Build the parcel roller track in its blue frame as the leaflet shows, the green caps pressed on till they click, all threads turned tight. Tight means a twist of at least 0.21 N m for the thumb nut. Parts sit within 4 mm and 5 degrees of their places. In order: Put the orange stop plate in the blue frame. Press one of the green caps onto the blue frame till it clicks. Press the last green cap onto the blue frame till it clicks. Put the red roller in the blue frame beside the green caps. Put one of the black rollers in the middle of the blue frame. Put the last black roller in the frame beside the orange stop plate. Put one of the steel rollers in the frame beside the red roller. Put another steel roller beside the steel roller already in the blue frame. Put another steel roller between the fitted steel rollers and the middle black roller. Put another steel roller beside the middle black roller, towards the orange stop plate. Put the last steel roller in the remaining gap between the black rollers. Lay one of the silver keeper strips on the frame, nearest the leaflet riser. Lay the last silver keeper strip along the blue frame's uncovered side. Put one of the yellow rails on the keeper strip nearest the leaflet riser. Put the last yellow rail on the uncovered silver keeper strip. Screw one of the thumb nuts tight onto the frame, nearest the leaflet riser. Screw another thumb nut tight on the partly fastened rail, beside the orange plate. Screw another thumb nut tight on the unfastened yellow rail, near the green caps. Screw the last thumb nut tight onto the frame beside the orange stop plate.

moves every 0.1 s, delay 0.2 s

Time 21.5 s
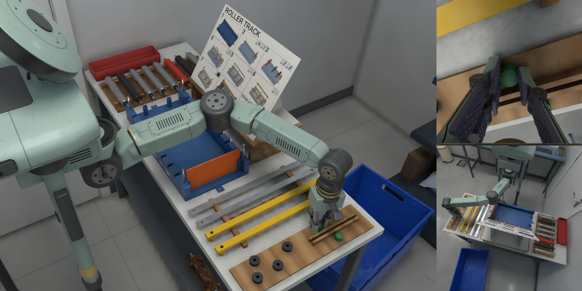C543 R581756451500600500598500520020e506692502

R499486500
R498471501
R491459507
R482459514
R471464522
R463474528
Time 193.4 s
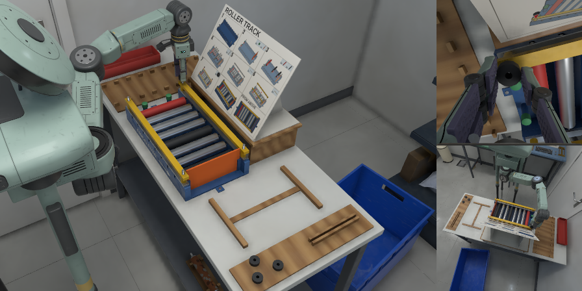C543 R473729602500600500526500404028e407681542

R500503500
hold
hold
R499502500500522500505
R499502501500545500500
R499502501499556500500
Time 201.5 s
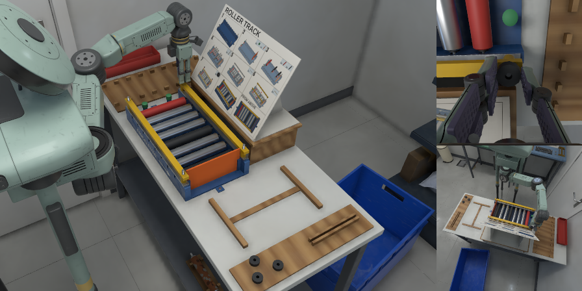C543 R474730602500600500461500592028e407684543

R500500500500558500500
R500500499499559500500
R500500499499559500500
R500500499500559500500
R500500499500559500500
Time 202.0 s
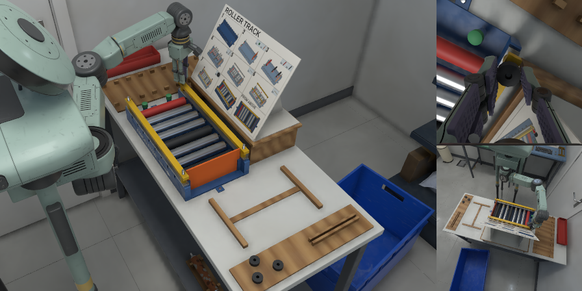C543 R474730602500600500559500581028e407687544

R499500500499557500500
R499500500499557500500
R499500500500558501500
R499500500500557501500
R499500500500555500500
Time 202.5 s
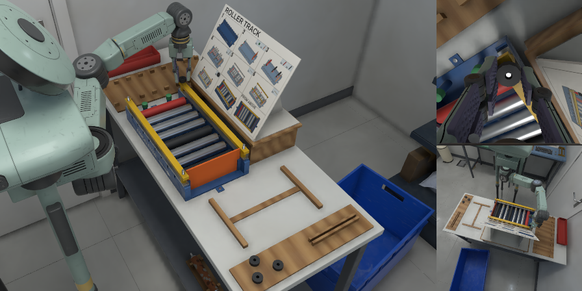C543 R474730602500600500599500490028e407689545

R499500500500535500500
hold
hold
R499500500500500500500
hold
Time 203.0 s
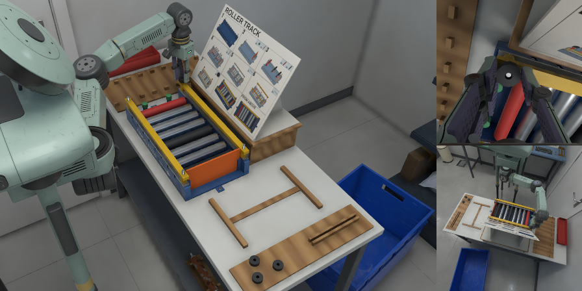C543 R474730602500600500575500434028e407690545

R499500500500496500510
R499500500500476500507
R499500500500455500500
R499499500500443501500
R500498501500441500500
R501497500500442500500
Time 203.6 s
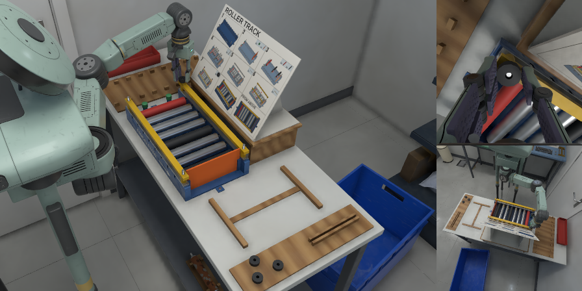C543 R474730602500600500595500469031e407690545

R500498500500441500500
R500499500500442500500
R500499500500442500500
R500499500500443500500e499500499
R500500500501443500500
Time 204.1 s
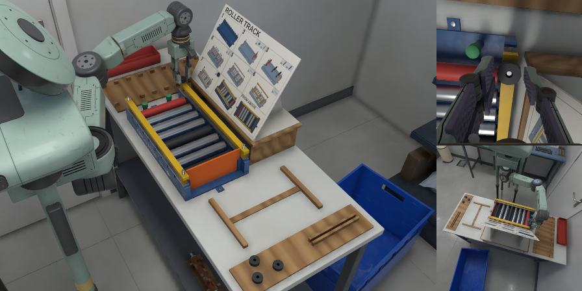C543 R474729602500600500581500559035e407687544

R500501500501443500500
R500500500500441500500
R500500500500441500500
R500500500500442500500
R500500500500441500500
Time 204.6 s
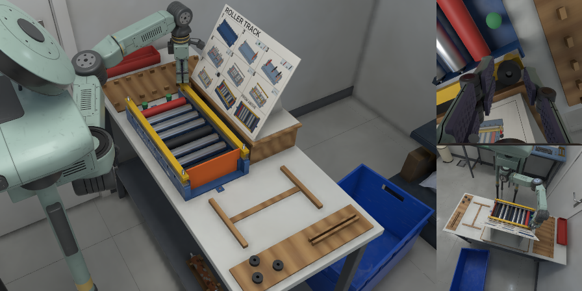C543 R474729602500600500481500598035e407686544

R500499500500442500500
R500499500501442500500
R500500500501442500500
R500500500500441500500
R500500500500442500500
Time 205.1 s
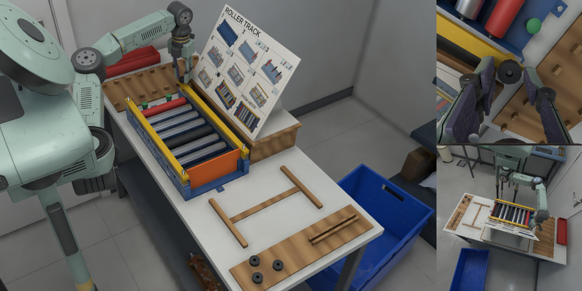C543 R474729602499600500406499534035e408683543

R500500500500443500500
R500500500500442500500
R500500500500442500500
R500500500501442500500
R500501500501441500500
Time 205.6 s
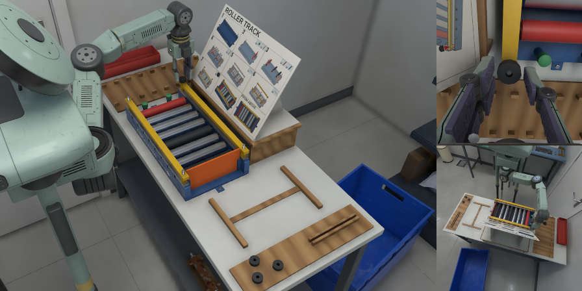C543 R474729602500600500423499437035e408679542

R500501500500441500500
R500503500500443500500
R500502500500449500488
R500501500500488500500
R500501500500530500500
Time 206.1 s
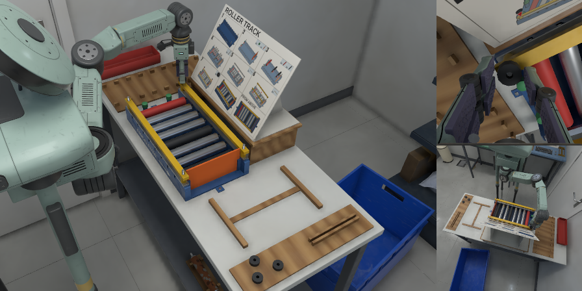C543 R474730602499600500515500401035e409675540

R500501500500553500500
R499501501500558500500
R499501501500560500500
R500501501500559500500
R500501501500559500500
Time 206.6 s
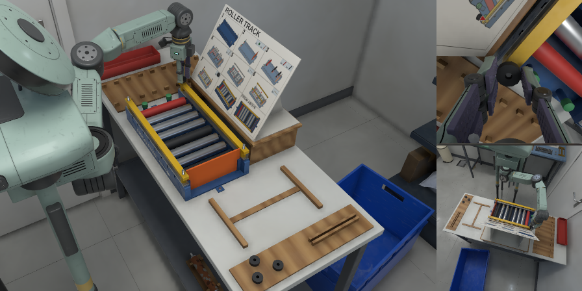C543 R474730602499600500457500410028e408677541

R500501501499559500500
R500501501499559500500
R500501501500558500500
R500501501500558499500
R501501501500558499500
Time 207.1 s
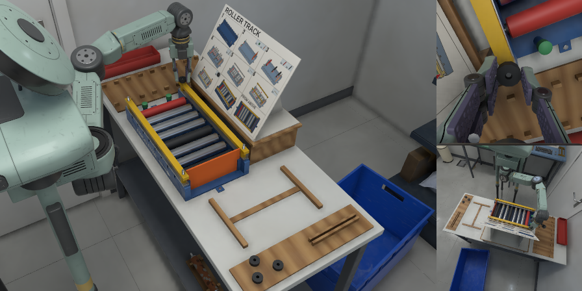C543 R474730602499600499402499482028e408681542

R501501501500558500500
R501501500500558500500
R501501500500558500500
R501501500500557500500
R501501500499558500500
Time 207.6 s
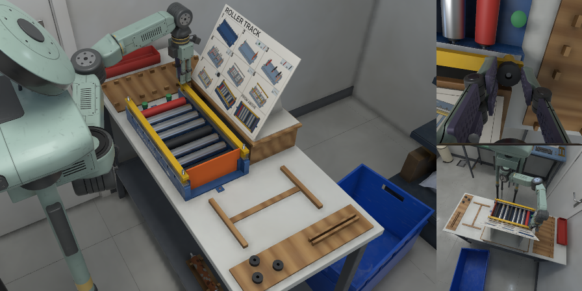C543 R474730602499600500442499582028e407684543

R501501500499558500500
R500501500499558500500
R500501499500558500500
R500501499499557500500
R500501499499559500500
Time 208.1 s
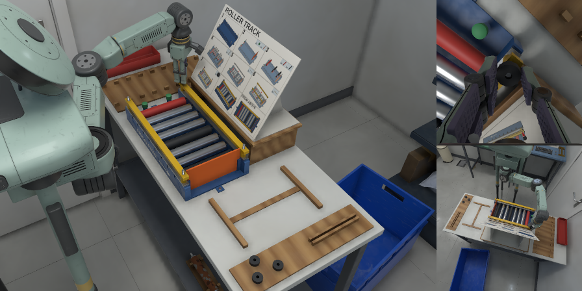C543 R474730602499600500541500591028e407687544

R500500499499559500500
R500500500500558500500
R499500500500558500500
R499500500500558500500
R499500500500557500500
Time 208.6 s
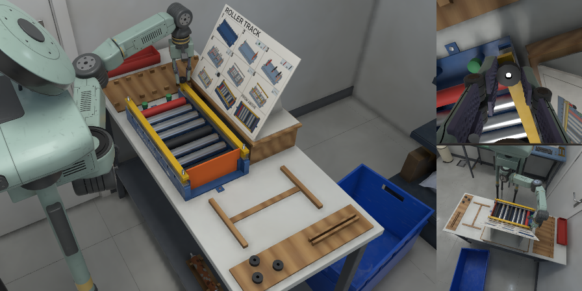C543 R474730602500600500599500511028e407689545

R499500500500554500500
R499500500500535501500
hold
R499500500500502500500
hold
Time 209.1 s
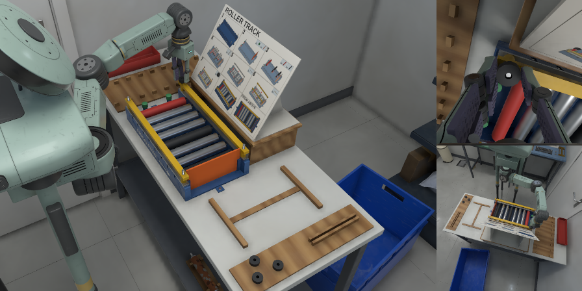C543 R474731602500600500575500434028e407691545

hold
R499500501500476500510
R500500501500453500506
R500499501500442500500
R501498500500443500500
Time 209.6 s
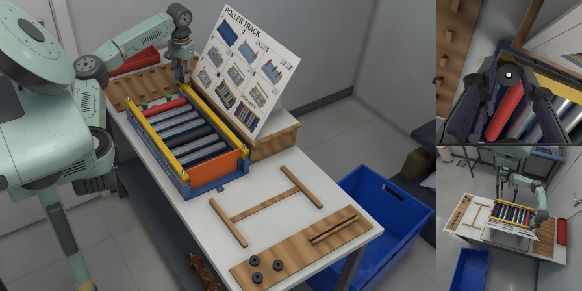C543 R474731602500600500587500451031e407690545

R500498499500442500500
R500498499500441500500
R500499500500442500500
R500499501500442500500
R500499500500443500500
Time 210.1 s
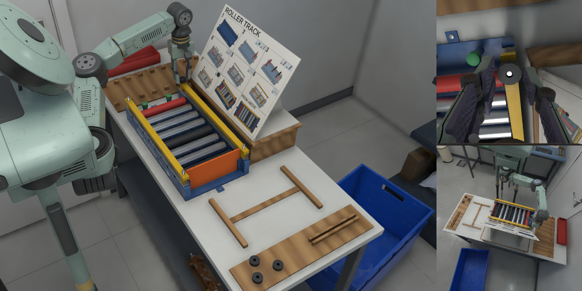C543 R474730602500600500591500540034e407688544

R500500500500442500500e499499499
R500500500501441500500
R500500500500443500500
R500500500500443500500
R500500500500442500500
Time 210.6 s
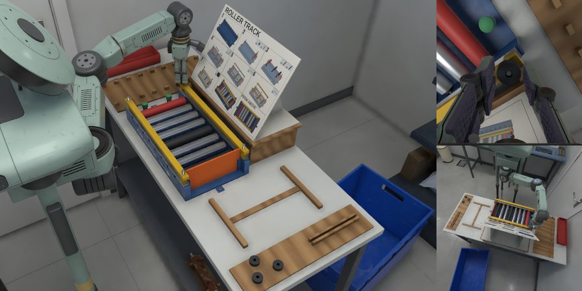C543 R474730602499600500501500600034e407686544

R500500500501441500500
R500500500501442500500
R500500500500443500500
R500500500500443500500
R500499500500443500500
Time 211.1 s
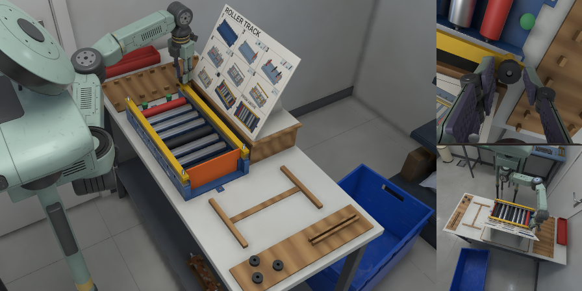C543 R474730602499600500414500551034e407683543

R500500500500443500500
R500500500500442500500
R500500500501442500500
R500500500501442500500
R500500499500441500500
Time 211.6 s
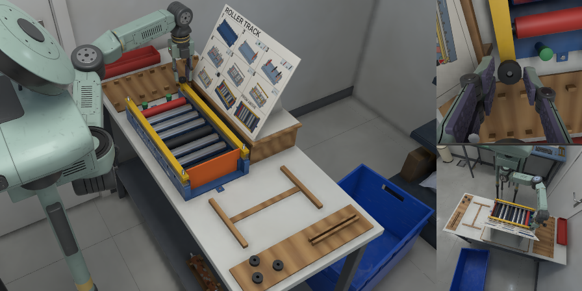C543 R474730602500600500411499454034e408680542

R500501500500442500500
R500502500500442500500
R500502500500442500500
R500502500500449500489
R500501500500488500500
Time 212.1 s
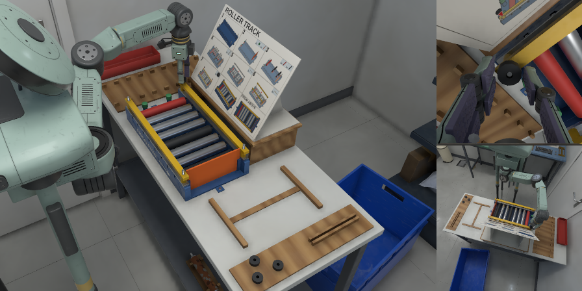C543 R474730602499600500495500400034e408676541

R500501500500531500500
R500500500500554500500
R500500501500558500500
R500500501500558500500
R500500501500558499500
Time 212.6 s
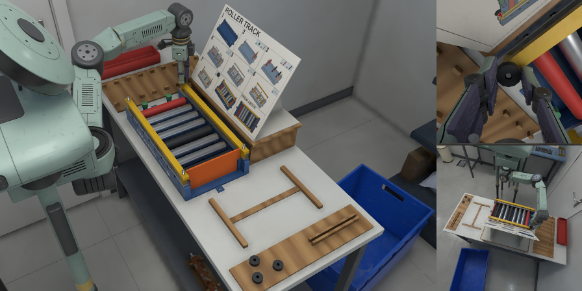C543 R474731602499600500475500403028e408676541

R500500501500559499500
R500500501500558500500
R500500501500559500500
R501500501500559500500
R501500501500558500500
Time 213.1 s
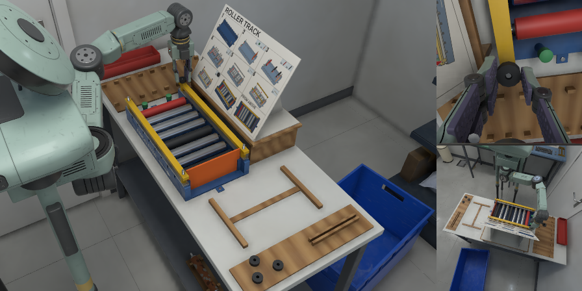C543 R474731602499600500404499472028e407680542

R501500501500559499500
R501500501500558499500
R501500500500558500500
R501500500500557500500
R501500500500559500500
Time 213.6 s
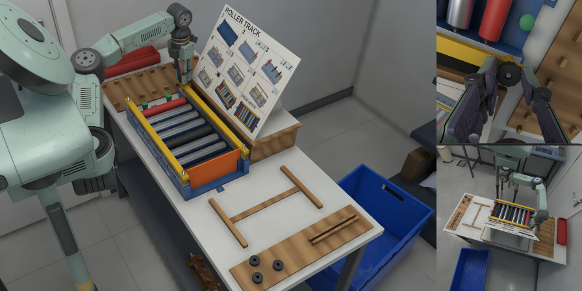C543 R473731602500600500427500568028e407683543

R501500500499560500500
R501500500499559500500
R501500500499557500500
R501500499500557500500
R500500499499558500500
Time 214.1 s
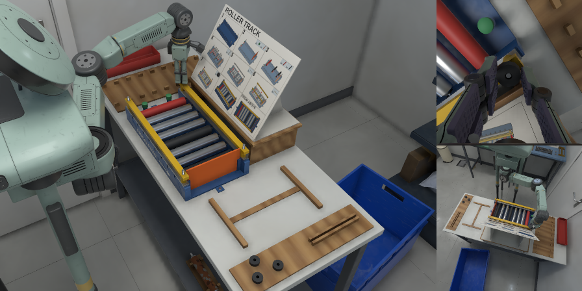C543 R474731602499600500521500598028e407686544

R500500499499559500500
R500500499499558500500
R500500499499557500500
R500500500499559500500
R500500500499558500500
